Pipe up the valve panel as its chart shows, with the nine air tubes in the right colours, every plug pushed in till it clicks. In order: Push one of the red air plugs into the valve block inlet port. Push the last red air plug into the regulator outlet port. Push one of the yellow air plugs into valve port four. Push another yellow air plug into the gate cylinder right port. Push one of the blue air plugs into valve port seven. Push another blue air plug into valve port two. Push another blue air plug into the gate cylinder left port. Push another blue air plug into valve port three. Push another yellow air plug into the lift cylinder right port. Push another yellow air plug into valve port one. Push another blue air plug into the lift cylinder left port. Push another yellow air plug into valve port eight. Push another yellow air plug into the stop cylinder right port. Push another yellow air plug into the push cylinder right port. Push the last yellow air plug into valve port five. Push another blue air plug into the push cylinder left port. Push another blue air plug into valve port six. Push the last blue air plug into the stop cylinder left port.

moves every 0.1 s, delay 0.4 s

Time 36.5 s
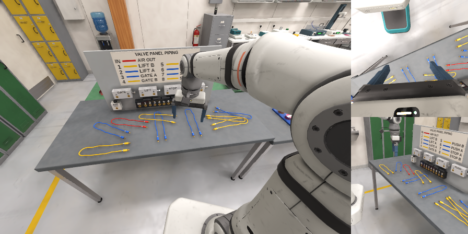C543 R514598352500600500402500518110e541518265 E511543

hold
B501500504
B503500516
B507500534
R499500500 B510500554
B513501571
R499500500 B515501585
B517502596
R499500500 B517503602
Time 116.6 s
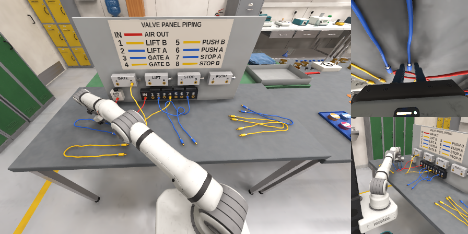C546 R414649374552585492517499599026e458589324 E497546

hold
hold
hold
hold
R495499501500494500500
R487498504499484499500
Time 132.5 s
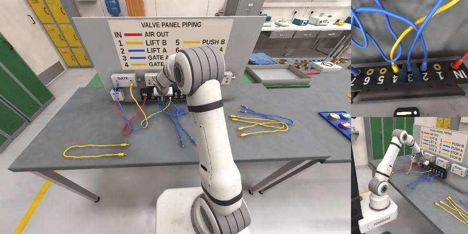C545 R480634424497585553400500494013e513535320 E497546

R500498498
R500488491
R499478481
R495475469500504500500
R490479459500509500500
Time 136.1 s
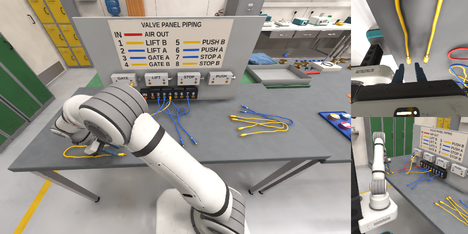C546 R430642327552585503495499600029e472544294 E497546

hold
R500501500
hold
hold
hold
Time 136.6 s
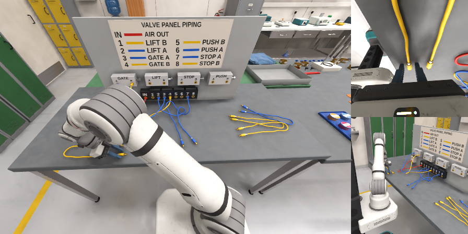C546 R431649327552585503496500600029e471546295 E497546

R500500500500500500471
hold
hold
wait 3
R501493500
R502481501
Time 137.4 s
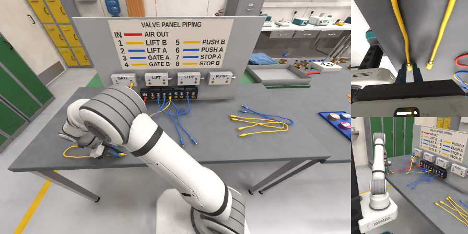C546 R431649327552585503495500600014e471546295 E497546

R508469506500498500500
R516462514500494500500
R524459521500490500500
R527460525500485500500
R529462526500481499500
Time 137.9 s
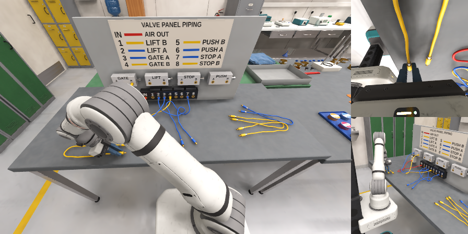C546 R432644327552585503495500600012e473544294 E497546

R529463528500479499500
R529465530500478499500
R529468533500477499500
R529472536501476500500
R529476539501475500500
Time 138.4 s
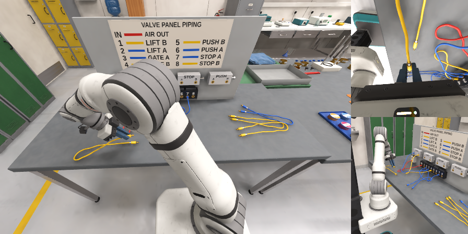C546 R445623339550585516470500595012e488532292 E497546

R528481542500475500500
R525486545500475500500
R524491548501475500500
R523495549501475500500
R522498549501475500500
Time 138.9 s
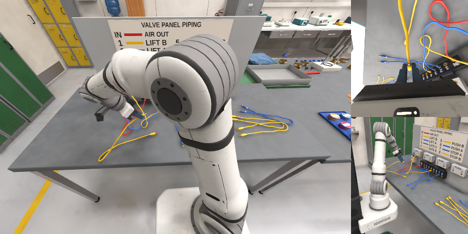C546 R460608359539585536432500574012e506523287 E497546

R520499549500476500500
R520500549500477500500
R520501549501478500500
R517503547501481500500
R513504542501484500500
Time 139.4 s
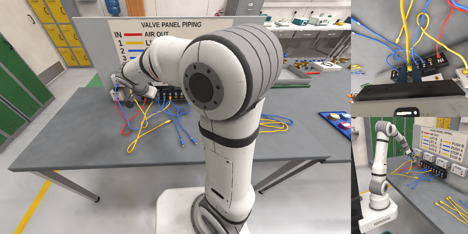C546 R473605384519585549407500536012e517521288 E497546

R507505536500487500500
R502504528500491501500
R499503517500495501500
R499502507
R500500501501499500500
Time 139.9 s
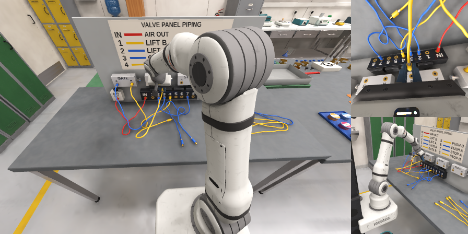C546 R481606408502585553400501502012e520523298 E497546

hold
hold
hold
hold
hold
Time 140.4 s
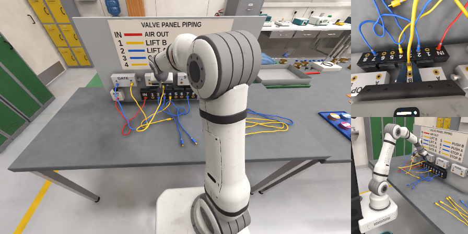C546 R481607414497585553400500495012e519525303 E497546

hold
hold
hold
hold
hold
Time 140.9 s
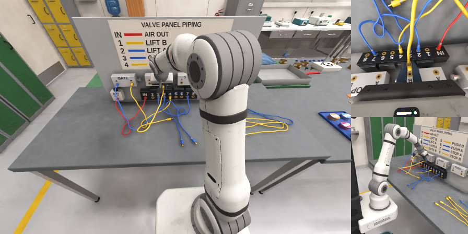C546 R481607414497585553400500495012e519525303 E497546

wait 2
R500500501
R501499507499500500500
R502499513
R502500514499500500500
R500500510
R499499508
R499500508
R500499509
R500500510
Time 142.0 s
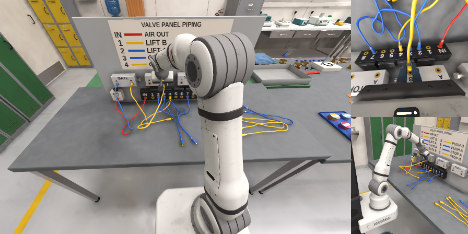C546 R482607418497585552400500495012e519526307 E497546

R499500511
R499500510
R499500510
R499500509
R500500504
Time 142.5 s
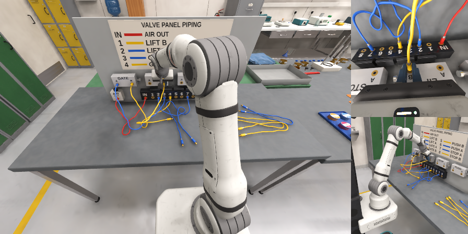C545 R482607423497586552400500495012e518528311 E497546

R500500501
hold
hold
R500500501500500500516
hold
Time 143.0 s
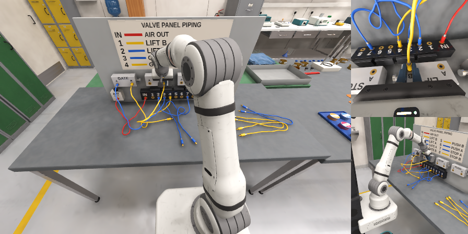C545 R482607424498586551400500495012e517529312 E497546

hold
hold
R500498498
R501489490
R503480480
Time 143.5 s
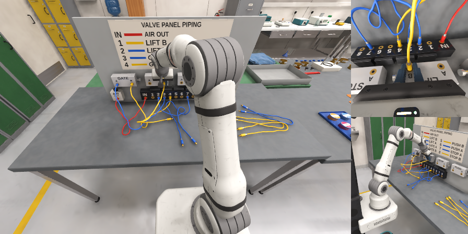C546 R482607424497586552400500495023e517529311 E497546

R508480465
R513487455
R516495450
R517499448499497500500
R517502447498490499500
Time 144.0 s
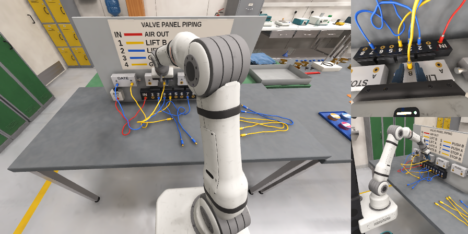C546 R482603420497585552400500495028e519526307 E497546

R517502447496483499500
R516503447495479499500
R516503447495476499500
R516502446495474498500
R517502447495473497500
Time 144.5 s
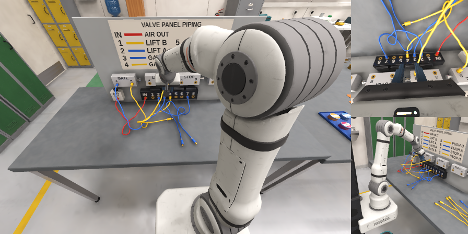C546 R490600395494586551401500489028e529518284 E497546

R519506450495473497500
R521512455495473497500
R522523465495473496500
R522534475495472496500
R520543487496472495500
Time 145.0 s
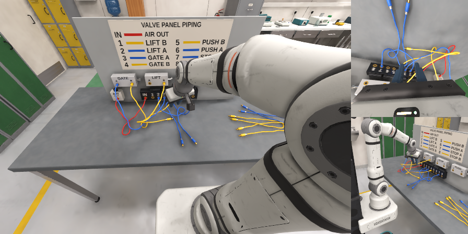C546 R499601367478590538415501448028e538516260 E497546

R516546497497473495500
R506545511498473495500
R497541525498473495500
R488532535499474494500
R481522541500475495500
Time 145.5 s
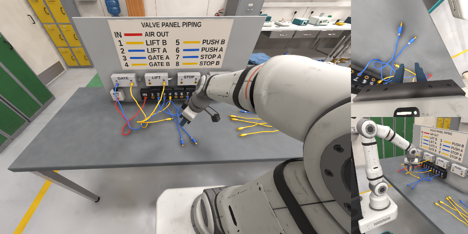C546 R510612350470593520446500416028e537517257 E497546

R476513544500476495500
R474508545500478496500
R474504542501484497500
R476501537501490498500
R480499530501495499500
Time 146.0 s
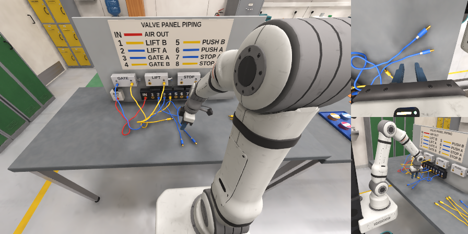C546 R508634363474597501497500400028e533519290 E497546

R484499523
R492499513
R497499504
hold
hold
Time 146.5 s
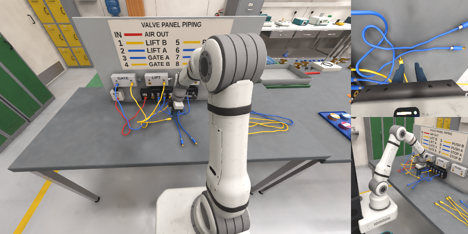C546 R495637384480598495523500403028e525527311 E497546

hold
R498505501500500500494
R495512501500501500500
R493518502
R494521502
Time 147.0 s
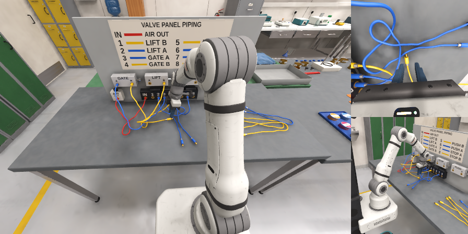C546 R493636387480598495523500403028e524529313 E497546

R496520502
R498518502
R499512501
R500508500
R500504500
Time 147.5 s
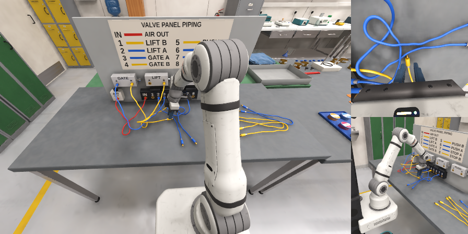C546 R490643388480598495522500402022e522531317 E497546

hold
hold
hold
hold
R500500500500500500478
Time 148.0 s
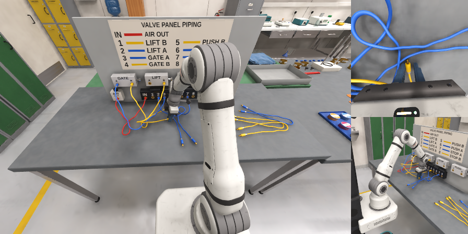C546 R490649388480598496522500402022e521533321 E497546

hold
hold
hold
hold
hold
R499497495
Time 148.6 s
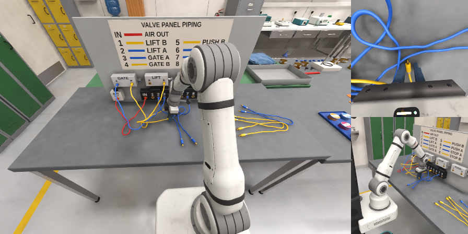C546 R490649388480598496522500402022e521534321 E497546

R496493486
R490490476499501501500
R483491467
R479493464500507500500
R477495467500516500500
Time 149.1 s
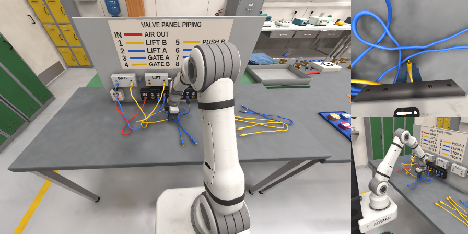C546 R489649388480598496522500402013e521533320 E497546

R478496473500523500500
R479497479499525500500
R480498481499525500500
R481499483500525500500
R482498485500526500500
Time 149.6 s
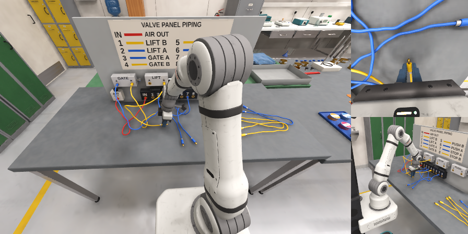C545 R481645372479598498510500401013e520527308 E497546

R482498486500526500500
R482499488500525500500
R482500488500525500500
R483499488499526501500
R483499489499526501500
